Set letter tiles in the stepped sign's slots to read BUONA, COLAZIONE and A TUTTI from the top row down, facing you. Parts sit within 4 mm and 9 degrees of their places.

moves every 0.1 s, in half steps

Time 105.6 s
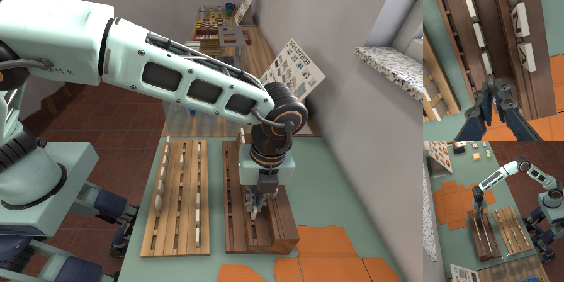C543 R528615310500600500600500500006e447512300

R500500500500502500500
R500502500
R500506500
R500510500
R500512500
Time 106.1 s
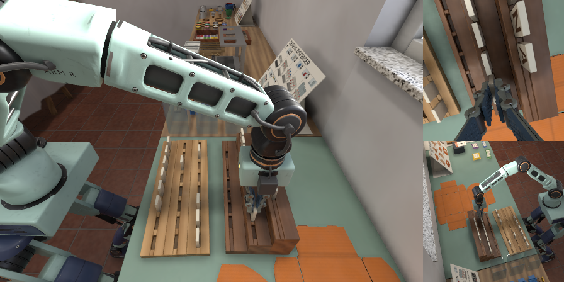C543 R528616310500600500600500499006e447513300

R498512500
R498510500
R500510500
R500510500
R500510500
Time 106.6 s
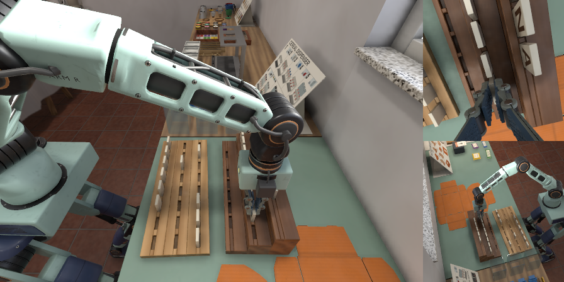C543 R528619310500600500600500499006e448514300

R500506500
hold
hold
R500502500500500500515
hold
hold
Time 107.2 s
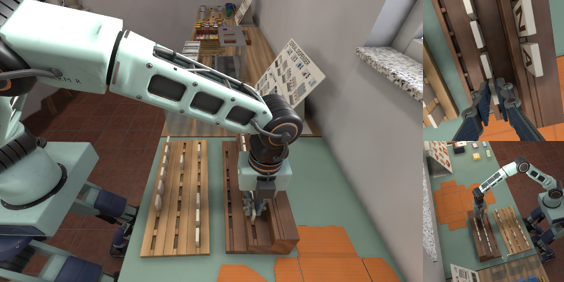C543 R528620310500600500600500499019e448514300

hold
R500496500
R500480500
R498460502
R491440504
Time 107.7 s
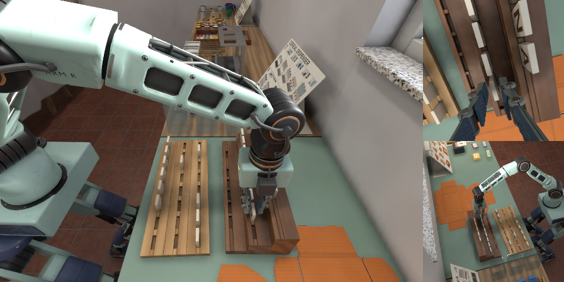C543 R528615310500600500600500499022e447512301

R477434509500498500500
R451448518
R426474528500496502500
R417504532
R417526532500496500500
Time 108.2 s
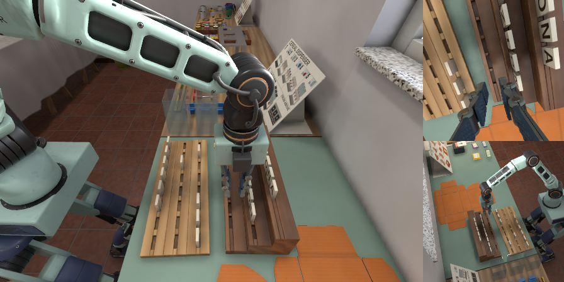C543 R513606316500600500600500502022e433500304

R417540534
R423544530500498502500
R432546524
R443546522500498502500
R460542514
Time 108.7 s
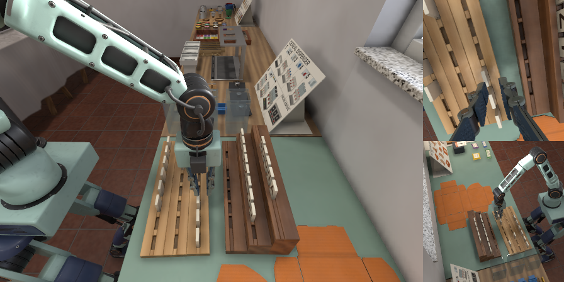C543 R494617323501600500600499504022e425494307

R479534508500498502500
R493518504
hold
hold
R498520500
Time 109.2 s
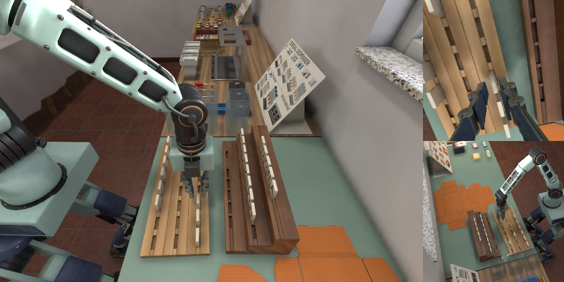C543 R491622324500600500600500505022e426495307

R498540500
R500544500
R500534498
R500518500
R500506500
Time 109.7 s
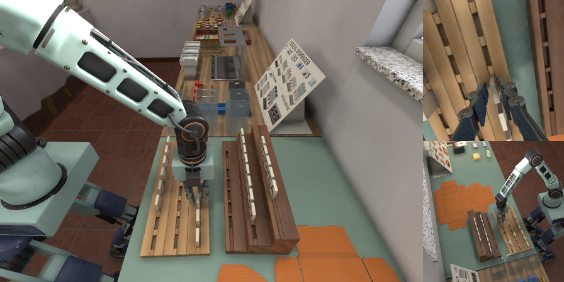C543 R491631324499600500600501505022e431498307

hold
hold
R500500500500500500478
hold
hold
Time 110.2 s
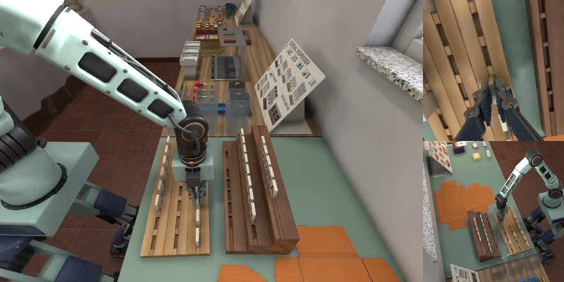C543 R491631324500600500600500505007e431498307

hold
hold
hold
R500490500
R500472500
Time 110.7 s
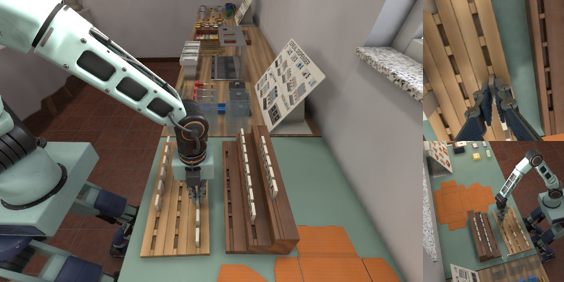C543 R491629324500600500600500505007e431498307

R504450497
R507430494
R517420484
R531420473500502500500
R549430461
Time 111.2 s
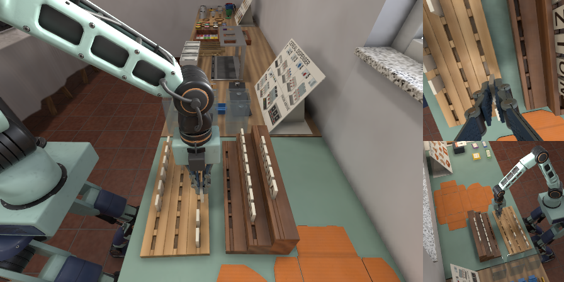C543 R496610320500600500600500504007e422493307

R562442452500502500500
R568460445
R576474441500504500500
R578492445
R581510446500504500500
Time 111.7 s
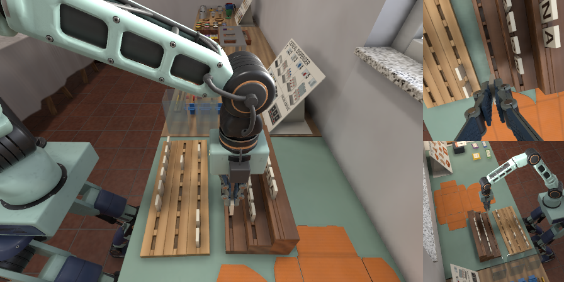C543 R516602306499600501600501502007e432500301

R574530454
R562548467
R543554481e539542484
R525548493497502496500e524528489
R510532500
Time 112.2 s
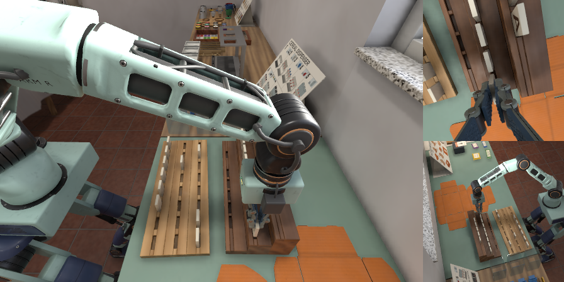C543 R528613299499600500600501500007e445513296

R502514502500500498500
hold
R500500500
hold
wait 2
R500502500
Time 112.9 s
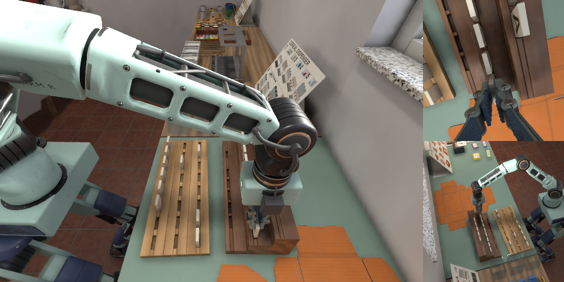C543 R528615300500600500600500500007e446513296

R500506502
R500510502
R500512500
R500512500
R500512500
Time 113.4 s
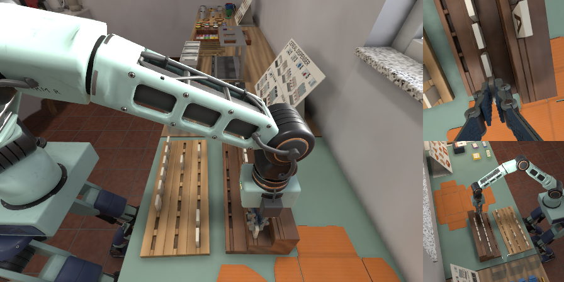C543 R528618300500600500600500500007e446514296

R500512500
R500512500
R500508500
R500504500
hold
hold
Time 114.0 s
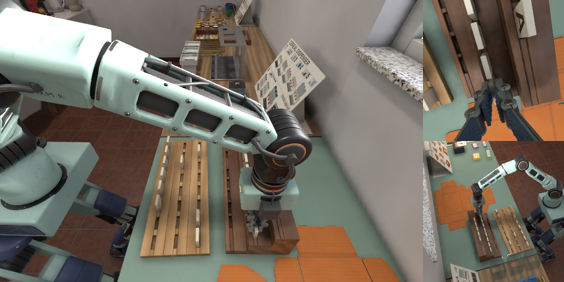C543 R528620300500600500600500500006e447515295

R500502500500500500515
hold
hold
hold
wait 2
R500490500
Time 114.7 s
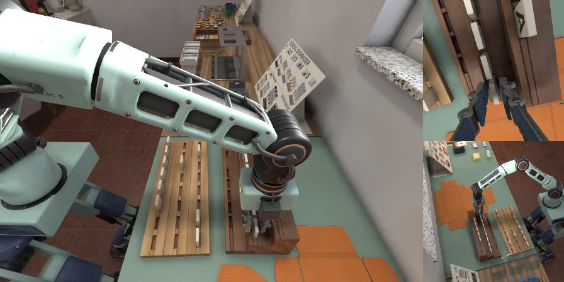C543 R528620300500600500600500500022e447515295

R500470500
R497448507
R488428521
R478428543
R465448569500498500500
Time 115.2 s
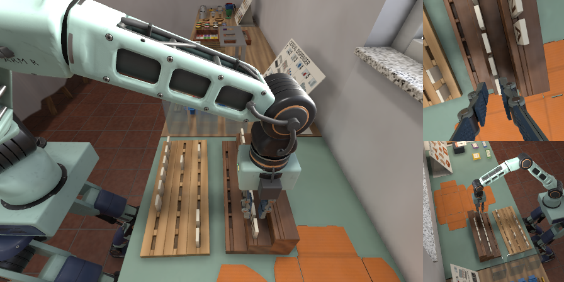C543 R526606304501600500600499500022e442508299

R455474587
R450496594500498502500
R451510596500498502500
R452520594500498502500
R452524594
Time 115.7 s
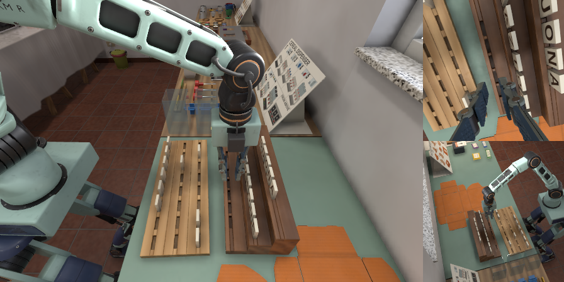C543 R513605329500600500600500502022e434500309

R452526592500498500500
R454528591
R452530594502498502500
R454532591502498502500
R454532591
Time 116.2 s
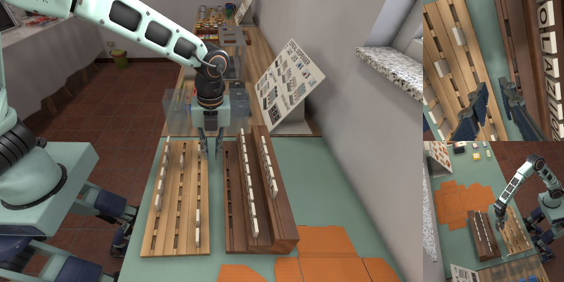C543 R500613354500600500600500503022e433498318

R453530589500498500500
R455530587
R462528573502498500500
R474526550
R484518530
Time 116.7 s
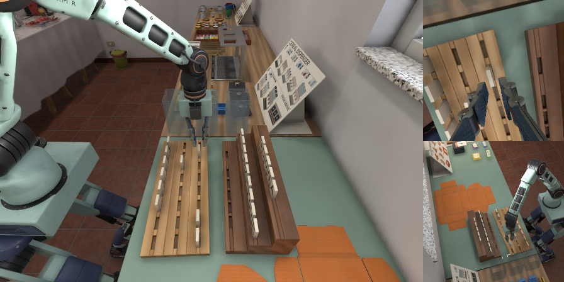C543 R489620375500600500600500505022e435499327

R493510514
hold
hold
hold
R502520500
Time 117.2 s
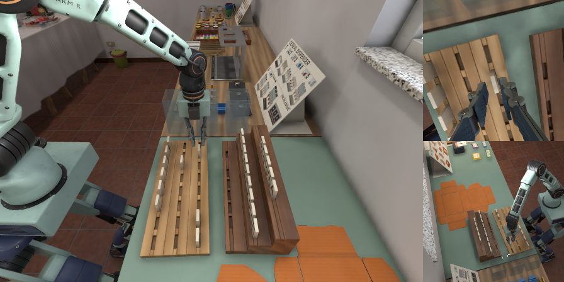C543 R488622376500600500600500505022e435500328

R504542499
R502546500
R500534500
R500518500
hold
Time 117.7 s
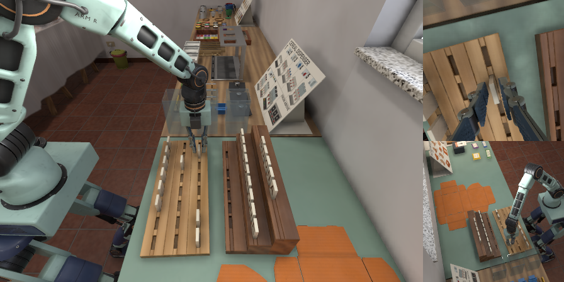C543 R488631376500600500600500505022e440504330

hold
hold
R500500500500500500478
hold
hold
